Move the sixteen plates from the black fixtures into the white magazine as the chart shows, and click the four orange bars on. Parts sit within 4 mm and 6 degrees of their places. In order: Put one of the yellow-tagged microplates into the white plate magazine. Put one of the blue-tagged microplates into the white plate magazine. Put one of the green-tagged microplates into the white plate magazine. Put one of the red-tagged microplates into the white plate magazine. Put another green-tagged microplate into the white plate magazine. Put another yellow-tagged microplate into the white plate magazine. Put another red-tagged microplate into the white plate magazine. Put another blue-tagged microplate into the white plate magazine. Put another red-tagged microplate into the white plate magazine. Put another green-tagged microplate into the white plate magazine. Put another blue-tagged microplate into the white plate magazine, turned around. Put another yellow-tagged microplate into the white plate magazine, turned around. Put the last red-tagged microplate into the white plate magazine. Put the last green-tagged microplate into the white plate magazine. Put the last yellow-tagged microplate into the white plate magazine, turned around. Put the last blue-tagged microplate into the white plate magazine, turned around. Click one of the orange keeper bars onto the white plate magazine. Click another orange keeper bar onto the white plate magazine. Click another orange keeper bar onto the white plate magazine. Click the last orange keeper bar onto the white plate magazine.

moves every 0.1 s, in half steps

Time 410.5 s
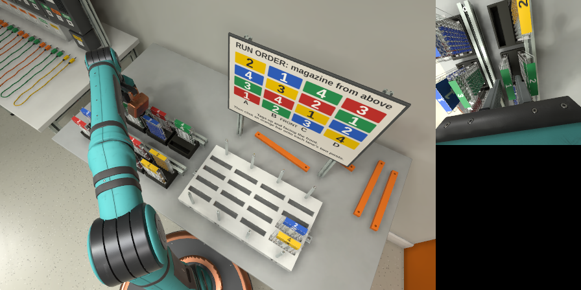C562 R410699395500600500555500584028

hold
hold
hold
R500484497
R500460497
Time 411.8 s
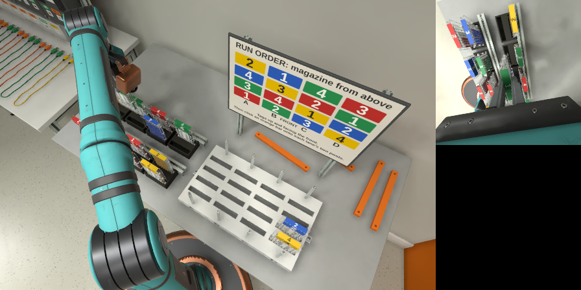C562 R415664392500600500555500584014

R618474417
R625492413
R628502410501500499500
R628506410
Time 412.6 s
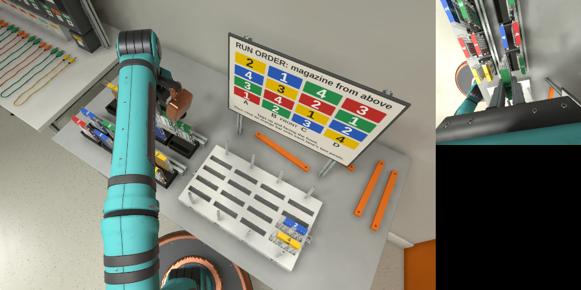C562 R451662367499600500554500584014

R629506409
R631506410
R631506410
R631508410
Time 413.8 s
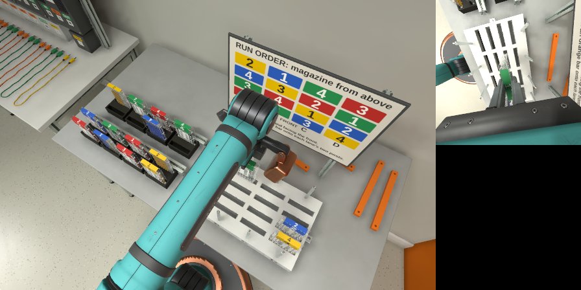C562 R515668323499600501554500584014

R628522410
R628526410
R626534412
R625542413
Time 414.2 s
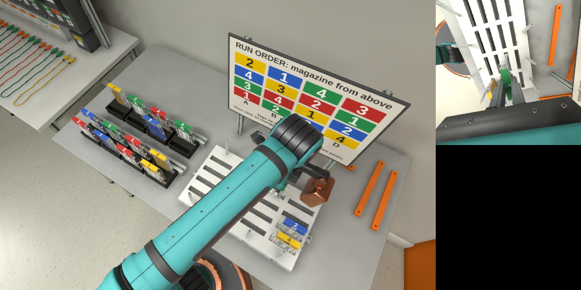C562 R535672309499600501554500584014

R617556419497500497500
R605570427
R580576444
R551570464
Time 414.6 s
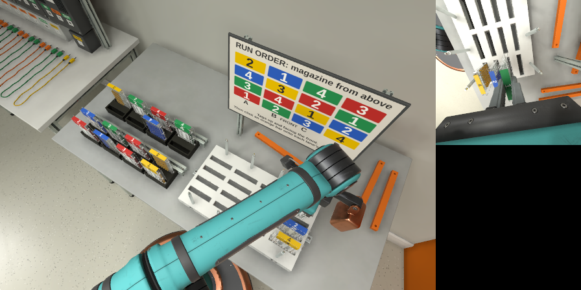C562 R552682298500600500554500584014

R526552480
R509530492
hold
hold
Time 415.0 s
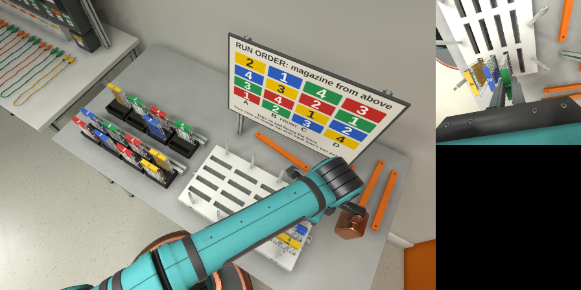C562 R555689295500600500554500584014

hold
R500498500
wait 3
R499498501
hold
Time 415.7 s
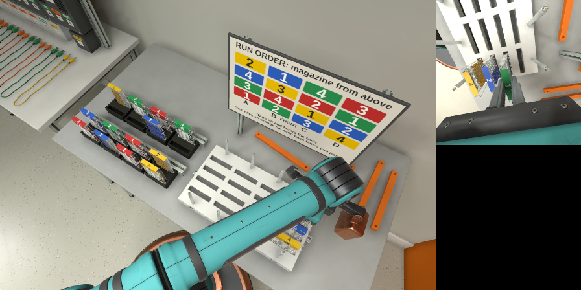C562 R555689296500600500554500584014

hold
R497498500
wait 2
R497510500
R496522499
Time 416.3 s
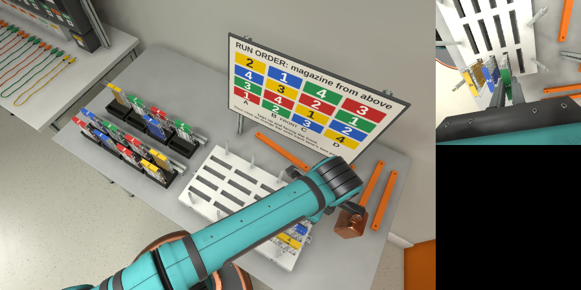C562 R555689296500600500554500584014

R496538499
R496544499
R499540499
R499532499
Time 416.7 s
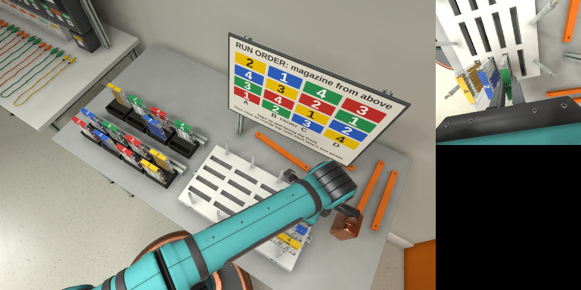C562 R555695296500600500554500584014

hold
R499508499
hold
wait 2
R499500499500500500516
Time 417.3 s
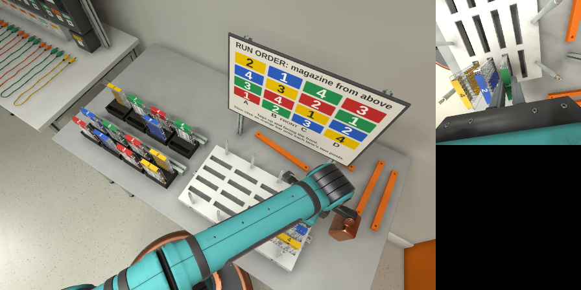C562 R555698296500600500554500584014

hold
hold
hold
R497494500
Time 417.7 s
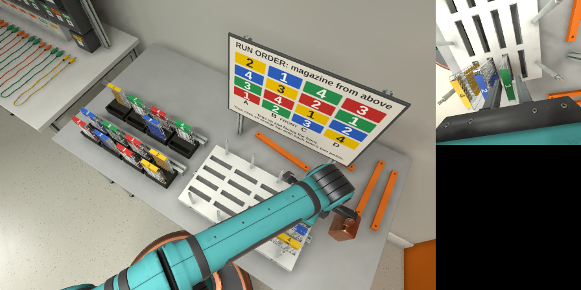C562 R555698296500600500554500584030

R497478500
R493458501
R470442510
R443436519
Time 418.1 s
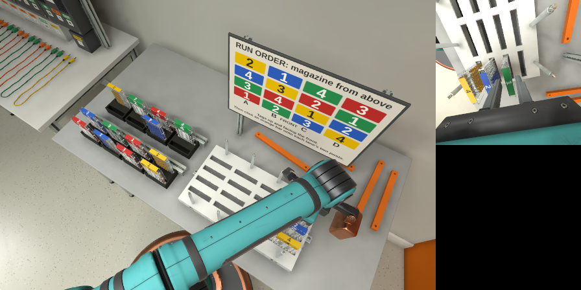C562 R554693296500600500555500584030

R409446533
R384456542
R368472549
R361482550
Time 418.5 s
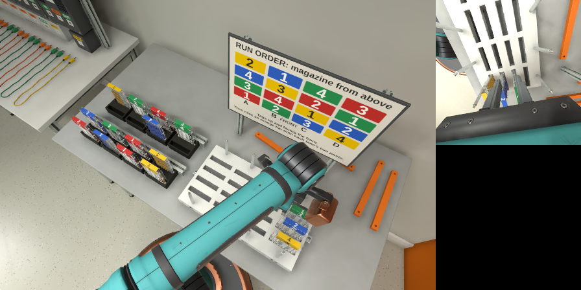C562 R535686304501600499555500584030

R360488551
R357492551
R360496551
R361498550
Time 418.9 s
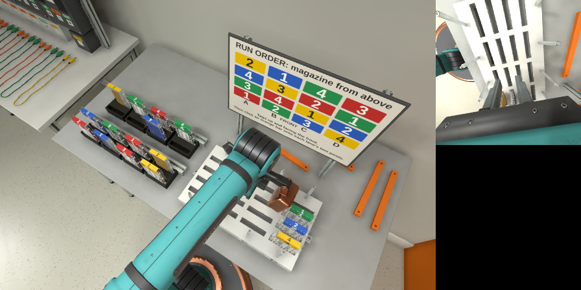C562 R513685312501600499555500584030

R364502550
R364502550
R365504549
R365504549
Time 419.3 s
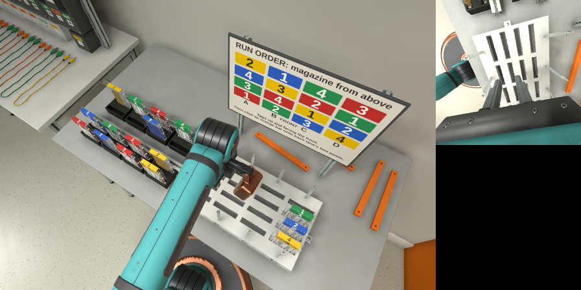C562 R492685320501600499555500584030

R365504549
R365506551
R362506551
R361506553
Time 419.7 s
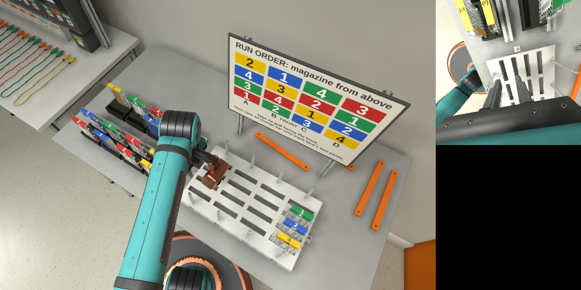C562 R474686327501600499555500584030

R358506553
R357506554
R357508554
R357508554
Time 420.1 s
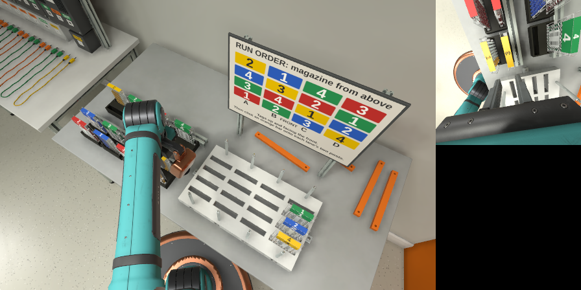C562 R450687337501600499555500584030

R357508554
R355508553
R357512551
R361518550
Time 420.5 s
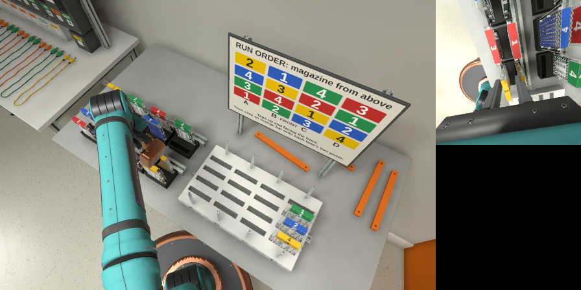C562 R428688346501600500555500584030

R384534542
R414546532
R448554518
R476550507
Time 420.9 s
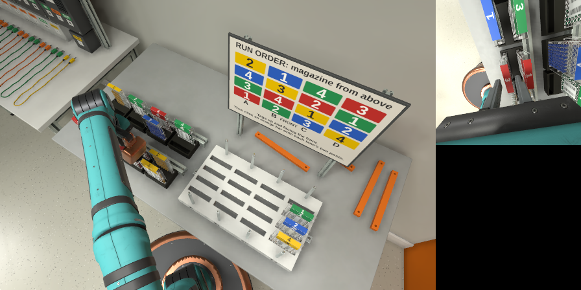C562 R415694351501600499555500584030

R490534501
R499518499
R500506497501500501500
R501500499
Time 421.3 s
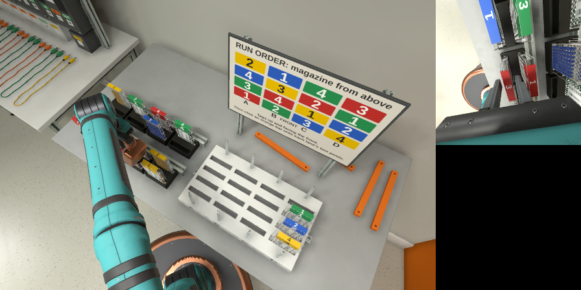C562 R414699351500600500555500584030

hold
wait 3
R499498496
hold
hold
